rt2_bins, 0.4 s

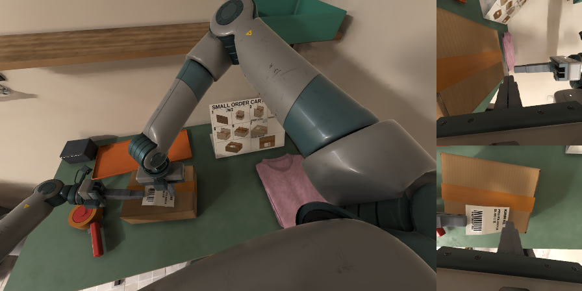R 396 45 994, 0 0 -100, -29 -96 0, 0. L 430 154 995, -27 -92 -28, -8 -26 96, 0. Base. Head -22 52. Camera 125 -25 1563, 57 -23 -79, -37 -93 0

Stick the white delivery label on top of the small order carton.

0 130 138 115 128 128 130 255 129 141 97 128 128 130 255 128 128 128 128 128
